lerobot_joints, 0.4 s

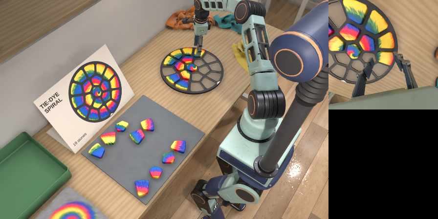R joints 49 61 25 64 -25 60 -66, 549 -376 67, 1 0 -100, 69 -73 0, 68. Torso joints 375. Base. Camera -95 760 1224, 36 -47 -80, -79 -61 0
{"j1.pos": 48.5, "j2.pos": 61.3, "j3.pos": 24.6, "j4.pos": 63.6, "j5.pos": -24.8, "j6.pos": 59.6, "j7.pos": -66.4, "grip.pos": 50, "t1.pos": 375.4, "forward.pos": 0.0, "left.pos": 0.0, "turn_left.pos": 0.0}

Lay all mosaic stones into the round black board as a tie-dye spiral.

{"j1.pos": 46.4, "j2.pos": 54.7, "j3.pos": 27.7, "j4.pos": 76.7, "j5.pos": -27.1, "j6.pos": 55.2, "j7.pos": -72.5, "grip.pos": 50, "t1.pos": 375.4, "forward.pos": -0.2, "left.pos": 0.0, "turn_left.pos": 0.0}
